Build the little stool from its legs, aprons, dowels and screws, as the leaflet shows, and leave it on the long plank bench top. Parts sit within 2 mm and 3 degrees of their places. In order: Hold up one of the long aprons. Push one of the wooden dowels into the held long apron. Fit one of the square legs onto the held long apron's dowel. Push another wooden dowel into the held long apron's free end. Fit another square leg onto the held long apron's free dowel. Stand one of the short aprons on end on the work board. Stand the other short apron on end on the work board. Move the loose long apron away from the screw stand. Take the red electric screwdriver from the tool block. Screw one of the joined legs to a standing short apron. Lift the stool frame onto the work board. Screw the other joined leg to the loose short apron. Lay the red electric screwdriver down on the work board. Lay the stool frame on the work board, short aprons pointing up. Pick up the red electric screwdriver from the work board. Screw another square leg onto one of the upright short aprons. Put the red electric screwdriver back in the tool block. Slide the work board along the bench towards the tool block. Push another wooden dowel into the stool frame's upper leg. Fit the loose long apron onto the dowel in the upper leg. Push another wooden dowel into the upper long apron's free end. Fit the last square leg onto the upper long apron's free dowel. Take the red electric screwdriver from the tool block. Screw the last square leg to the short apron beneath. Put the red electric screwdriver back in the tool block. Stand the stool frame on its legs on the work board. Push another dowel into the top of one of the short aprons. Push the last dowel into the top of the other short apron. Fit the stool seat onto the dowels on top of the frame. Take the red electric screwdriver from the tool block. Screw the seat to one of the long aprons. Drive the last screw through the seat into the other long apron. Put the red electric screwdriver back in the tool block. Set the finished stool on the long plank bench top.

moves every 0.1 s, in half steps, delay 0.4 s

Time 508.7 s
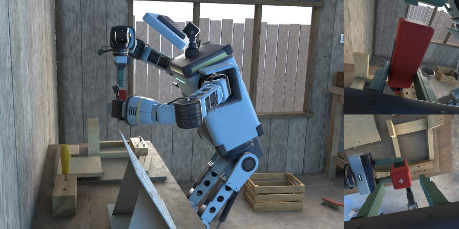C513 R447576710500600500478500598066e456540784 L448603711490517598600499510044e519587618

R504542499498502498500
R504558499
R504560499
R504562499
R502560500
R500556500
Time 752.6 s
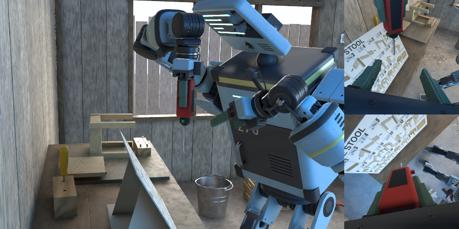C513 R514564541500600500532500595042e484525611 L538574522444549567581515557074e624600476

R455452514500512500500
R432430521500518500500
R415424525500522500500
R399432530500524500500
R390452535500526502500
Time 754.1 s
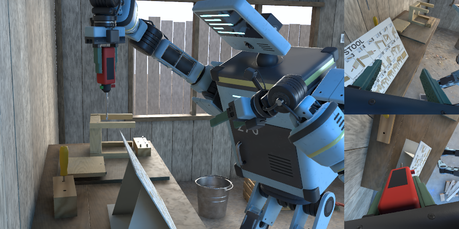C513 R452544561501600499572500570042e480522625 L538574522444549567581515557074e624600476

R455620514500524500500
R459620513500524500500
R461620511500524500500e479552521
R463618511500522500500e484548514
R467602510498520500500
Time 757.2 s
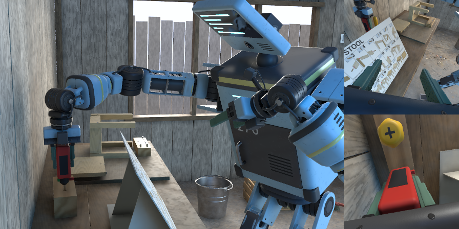C513 R418622571500600500596500529042e465560631 L538574522444549567581515557074e624600476

R500502500
hold
hold
hold
R500494500
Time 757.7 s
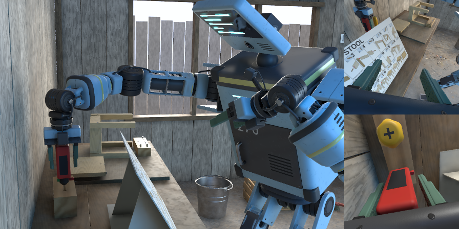C513 R418623571501600500596499529075e465560631 L538574522444549567581515557074e624600476

R500470500
R500442500
R500418500
R504404499
R526402499500500502500e508442513
R550408497
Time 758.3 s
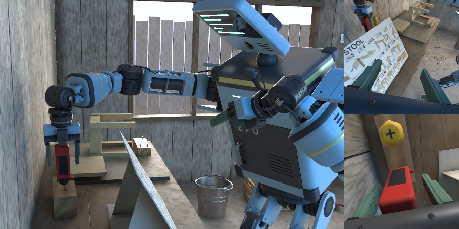C513 R418616571501600500596499530075e465558631 L538574522444549567581515557074e624600476

R570414497
R576420496
R568432495
R554450497
R530474498
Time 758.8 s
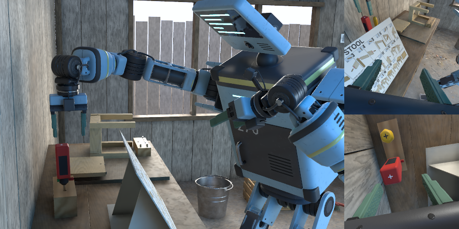C513 R427592570500600500596500529075e467544636 L538574522444549567581515557074e624600476

hold
hold
hold
hold
hold
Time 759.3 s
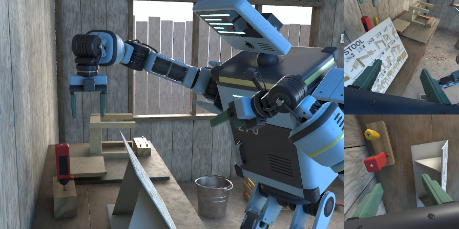C513 R439580570500600500596500529075e469538640 L538574522444549567581515557074e624600476

B500500496
R500500500 B500500486
B500500471
B500500456
B500500444
B500500435
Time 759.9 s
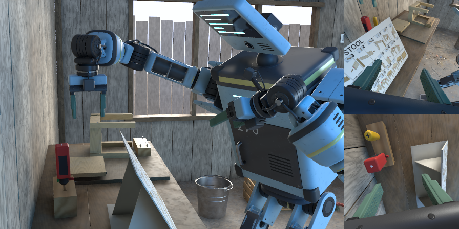C513 R439581571500600500596500529075e469538640 L538574522445549567581515556074e623600476

B500500430
B500500428
B500500429
B500500433
B500500441
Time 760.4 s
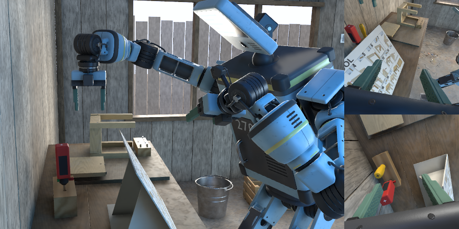C513 R434581602500600500600500510075e476538662 L522574536459549577591515539074e600600474

B500500452
B500500465
B500500481
hold
B500498500
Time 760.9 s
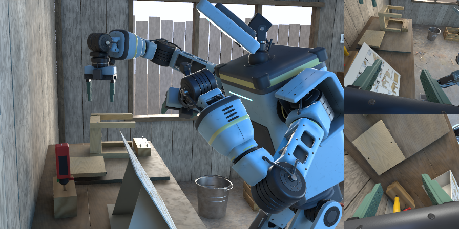C513 R437581643500600499599500485075e493538691 L506574557479549585598515516074e566600478

B500496501
B501493500
B501491500
B501488500
B501486500
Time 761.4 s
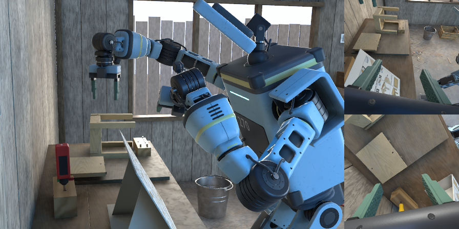C513 R439581650500600500598500480075e499538698 L504574561483549586598515511074e557600481

B502484500
B502482500
B502480500
B502478500
B502476500
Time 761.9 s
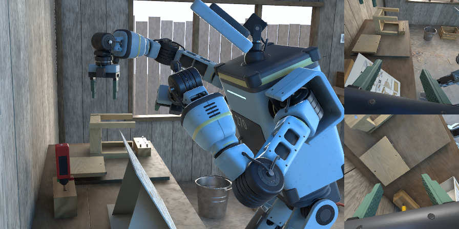C513 R437581656500600500598500480075e497538703 L502574567483549586598515511074e556600486

B502473500
B503472500
B503470500
B503469500
B503467500
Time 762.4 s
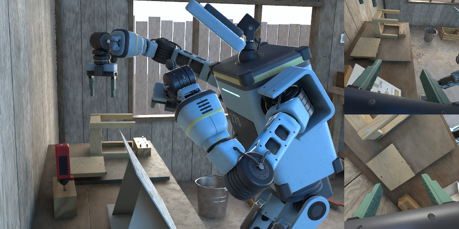C513 R434581667500600500598500480075e494538714 L498574578483549586598515511074e552600496

B503466500
B503465500
B504463500
B504462500
B504461500
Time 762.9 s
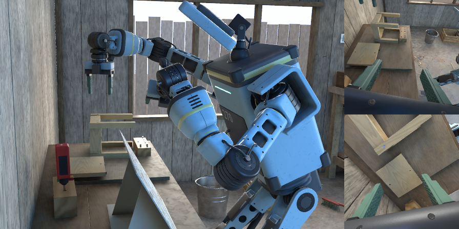C513 R428581683500600500598500480075e488538729 L493574594483549586598515511074e547600512

B503461500
B503460500
B504460500
B504460500
B504459500
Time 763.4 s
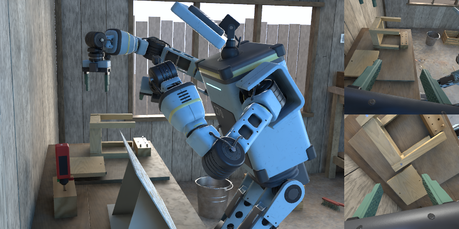C513 R422581703500600500598500480075e482538748 L486574614483549586598515511074e541600531

B504459500
B504459500
B504460500
B504460500
B504460500
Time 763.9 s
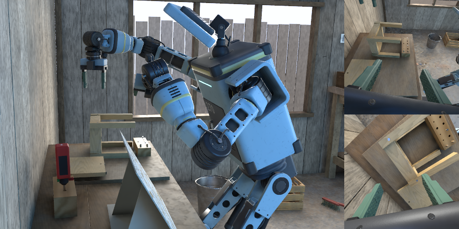C513 R415581723500600500598500480075e475538769 L480574634483549586598515511074e534600551

B504461500
B503462500
B503463500
B503464500
B504465500
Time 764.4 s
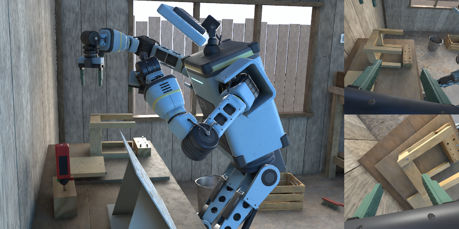C513 R408581744500600500598500480075e468538790 L473574655483549586598515511074e527600572

B503466500
B503468500
B503469500
B503471500
B503473500
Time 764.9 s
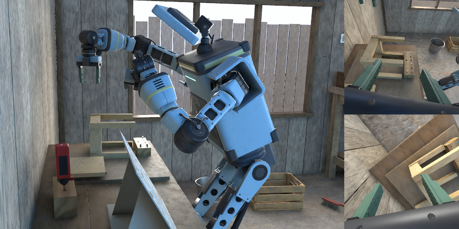C513 R402581763500600500598500480075e462538808 L467574674483549586598515511074e521600591

B502475500
B502476500
B502478500
B502480500
B502483500
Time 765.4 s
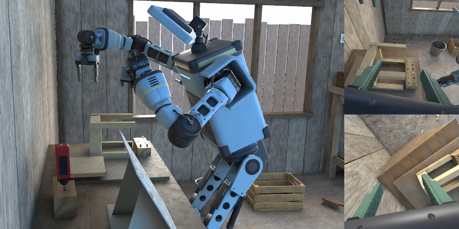C513 R397581778500600500598500480075e457538824 L462574689483549586598515511074e516600607

B501485500
B501487500
B501489500
B501492500
B501494500
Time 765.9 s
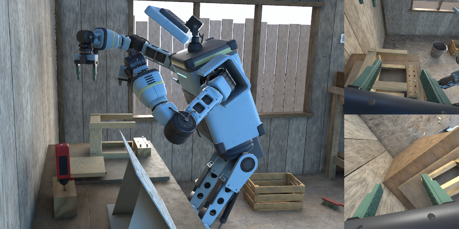C513 R393581788500600500598500480075e453538835 L458574699483549586598515511074e512600617

hold
hold
hold
hold
hold
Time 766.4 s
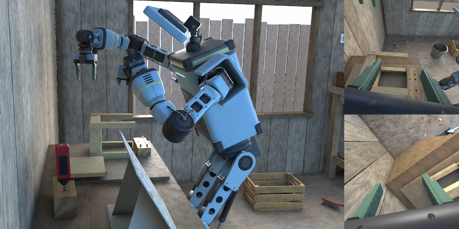C513 R392581793500600500598500480075e452538840 L457574704483549586598515511074e510600622

hold
R503510494494514497497 L494508497502492488497
R508520483489530493500 L489516493506484473497
R513530476485542490500 L483522490509478459500
R514534472480550488500 L480526488510474450500
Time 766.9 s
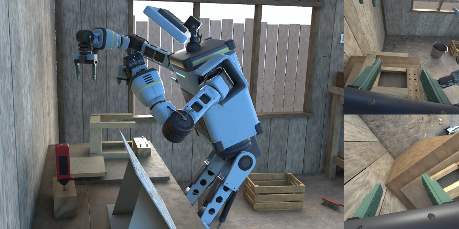C513 R392581793500600500598500480075e452538840 L457574703483549586598515511074e510600623

R514538470478556487500 L478528489509470448500
R514538468478556485500 L478530489509470448500
R516538468478554483500 L478530489511470446500
R514538470479554481500e505520524 L478530489511470446500
R514536470479554479500 L476530487509470446500
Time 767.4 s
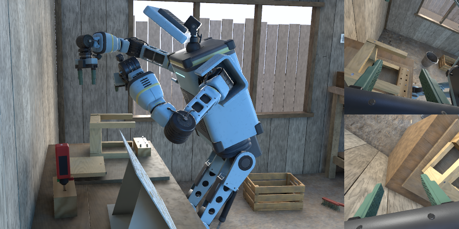C513 R395588787506599485585488449072e451542842 L453579701483549586594482529071e512601622

R514536470481554476500 L476530487509470448500
R516536470480552472500 L478528489509470448500
R514536470480550470500 L478530489511470446500
R514536468482548468500 L478530489511470446500
R514534468481546466500 L478530487509470446500
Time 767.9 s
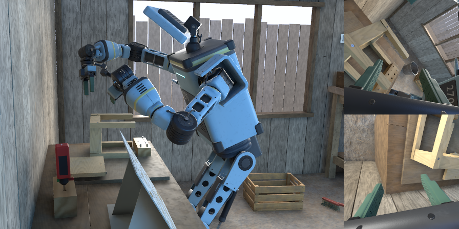C513 R399599778509591460541460418072e452550849 L446588698484549586558434548071e514601621

R514534470483546464500 L478528487509470448500
R514534472483544462500 L478528489509470448500
R516536470483542460500e501526506 L478530489509470446500e500494498
R514534470482540458500 L476530489509470446500
R512534470484540456500 L476530487509470446500
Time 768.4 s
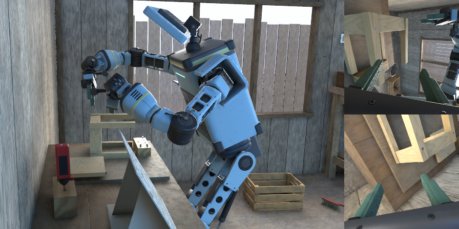C513 R402607770513580441494442419072e453556852 L441595695485548586510414550071e514601621

R514534472484536454500 L478530489509470446500
R514532472484534452500 L478528489509470448500
R514532472483532450500 L478528487509470448500
R514532472485530450500 L478528487509470446500
R512532472485528448500 L478530487509470446500
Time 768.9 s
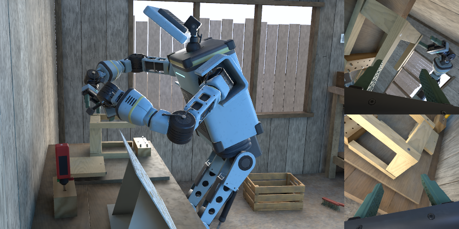C513 R406617762516564424442444441072e453564854 L435604692485548586454419537071e513601621

R512532472485526448500 L478530489509470446500
R513532474485524450500 L476530489509470446500
R509526479486520457500 L477530491509470446500
R506520483490516467500 L477536493509470448500e487496508
R505510489496508482500 L479550507506476457500
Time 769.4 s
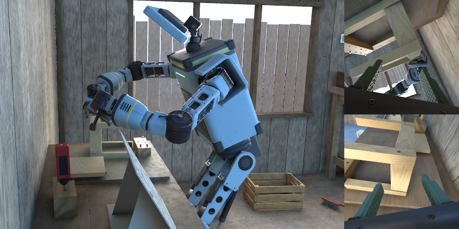C513 R409626755518543411409474469072e453575853 L429612688485548586414451513071e511601622

R501502496499502494500 L481562521506482467500
L488562530504490481500
R500500502 L492552529
L496528517
L499510506
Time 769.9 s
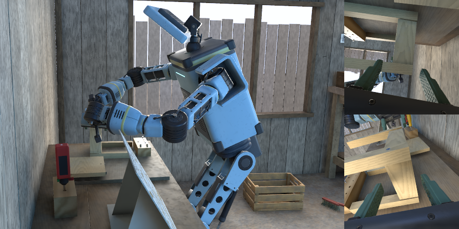C513 R411631750516530406401500483072e453584851 L423624689486548587401497486071e506602627

hold
hold
R498506484498506500500 L498510516500506500500
R499512466498510500500 L494518533500512498500
R502516455500508500500 L494524543500512498500
R502514455 L494522543498506500500
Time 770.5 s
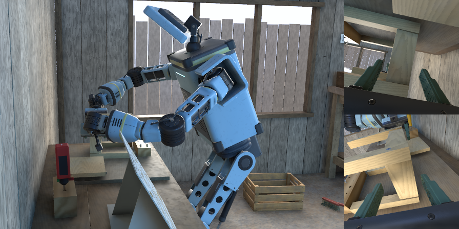C513 R411631750516530406401500483072e453584851 L422631693486548587401500484071e505605630

R505514459 L497522541
R503512465 L499518534
R503508479 L499512520
hold
R500500500 L500500500
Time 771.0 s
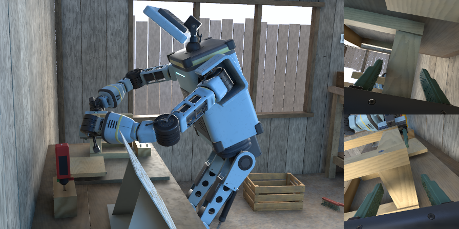C513 R411634742511529405401500488072e452587847 L421636701492548587400501491071e500607636

R500500500500502500466 L500500500500500500467
hold
L500500500
hold
hold
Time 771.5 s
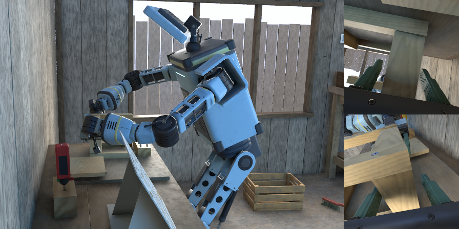C513 R412635737511529405401500488072e451588844 L420638706492548587400500491071e499609638

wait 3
R498500500 L498500500500498500500
R498500500500498500500 L498500498500496500500
R498500500 L496500499500492500500
R498500498 L494500497500490500500
R498500498 L494500497500490500500
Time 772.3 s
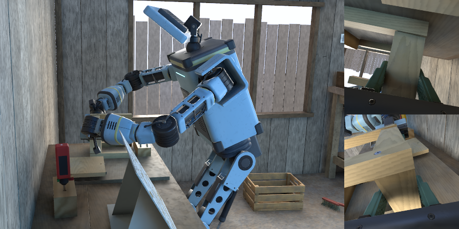C513 R412635737510529405401500489050e451588844 L420639706492548587400500491049e499609638

R498500498500500500500 L491500495500488500500
L489500495500486500500
R498500500 L489500495500486500500
R500500500500500500500 L489500495500484500500
R500500500 L489500495500484500500
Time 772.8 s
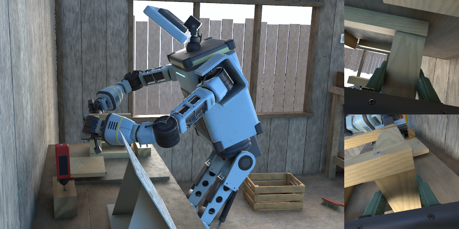C513 R411635737512529405401500487049e450588843 L420639706490548587401500488049e500609637

L489500495500486500500
R502500500
hold
hold
L491500495500486500500
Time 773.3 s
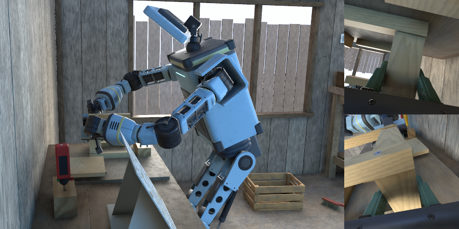C513 R410635737513530405401500486049e450588842 L419638705486548586401500483050e501610636

R504500499500500500500 L489500495500484500500e512498484
L489500495500482500500
R504500499500498500500 L489500495500482500500
L489500495500482500500
R506500499 L487500496500482500500
R506500499500498500500 L487500494500480500500
L487500494500480500500
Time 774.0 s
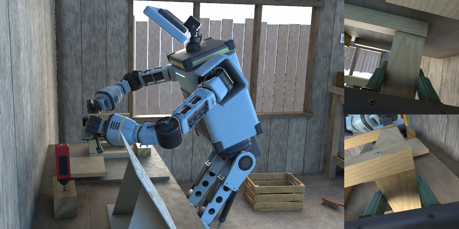C513 R410635737513530405401500486049e450588842 L419638705483548586402500480050e502610635

hold
hold
hold
R506500497 L489500495500490500500
R504500497 L490500497500492500500
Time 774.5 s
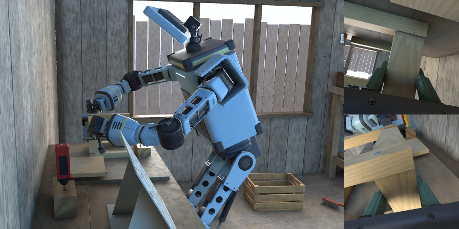C513 R410635737514530405401500485049e449588841 L419638705478548585403500474050e504610634

R502500498 L490500497500496500500
R499500496 L492500497500498500524
hold
hold
hold
L501498496
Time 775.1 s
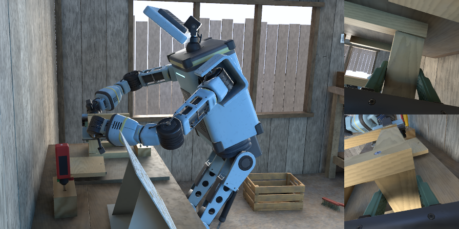C513 R409635737514530405401500486049e449588841 L418638705478548585403500475050e503610634

L507486475500502500500
L512472452500506500500
L514466442500508500500
L513470446500508500500
L508480467
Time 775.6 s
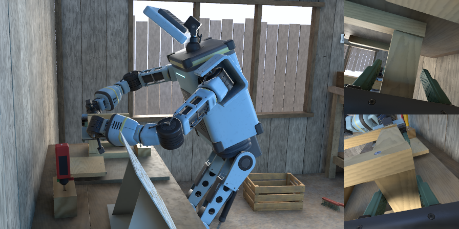C513 R409635737514530406401500485049e449588841 L418638704477548585404500474074e503610634

hold
hold
hold
L501470492
L504440485498502500500
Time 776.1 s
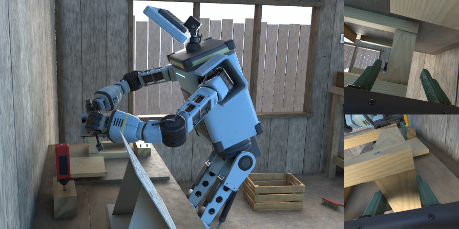C513 R409635736514530406401500485049e449588841 L420631692481548586402500479074e506606629

L508420483494510503500
L511420489487520506472e477446491
L510442499477534511500
L510470511470546514500
L509492519470552514500
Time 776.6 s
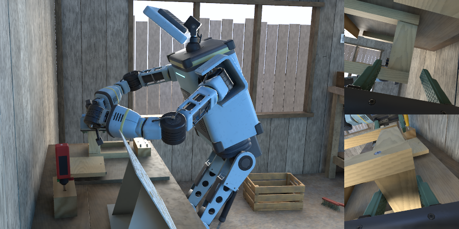C513 R409635736514530406401500485049e449588841 L421623690482549585402499480074e506603627

L507494519470556516500
L509496519472558514500
L509496519475558511500
L508496517479560507500
L508494517480560505500e450454563
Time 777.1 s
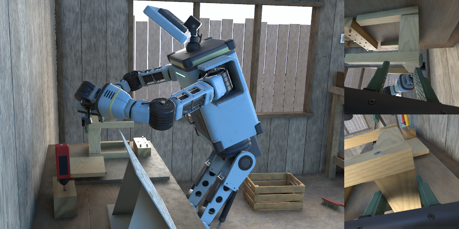C513 R409635736514530406401500485049e449588840 L423612692506566574403488519046e495591631

L509492519482562502500e454442565
L508492517484562500500e459434568
L506492515488562498500e462436578
L504492514489560495500e469442583
L504494514491550495500e476448576
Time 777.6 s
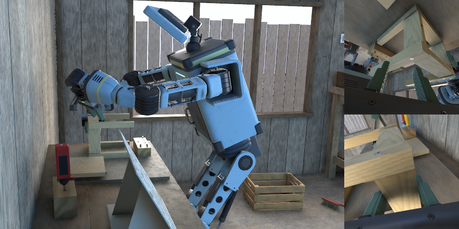C513 R409635736514530406401500485049e449588840 L426611697535581547430489570046e480580646

L503496510493538495500e486456562
L501496504496522499500e493472537
L500500500
L500500498500500500500
hold
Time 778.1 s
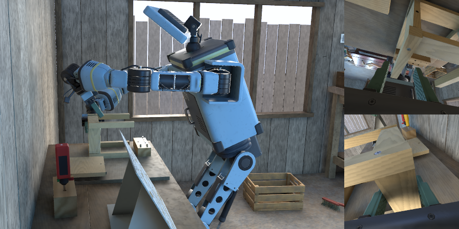C513 R409635736514530406401500485049e449588840 L427609701554583516474499597046e471564666

hold
L511516507500498500500
L524532511500496500500
L530540512500494500500
L530540510
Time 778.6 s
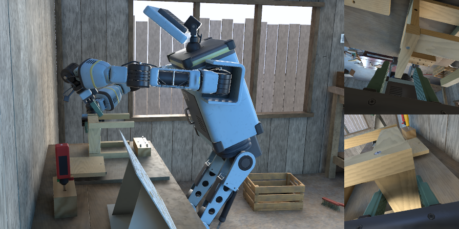C513 R409635736514530406401500485049e449588841 L427609701555583511480500598046e470561671

L527540508
L521534505e507510479
L512518502
hold
L500500500
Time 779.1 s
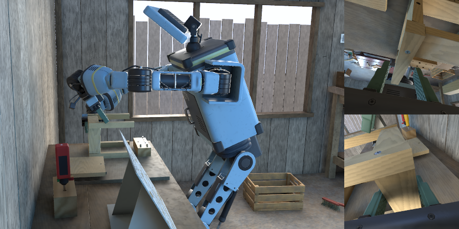C513 R409635736514530406401500485049e449588841 L434617703555583513477500597046e472564663

L500500500502500500466
hold
hold
hold
hold
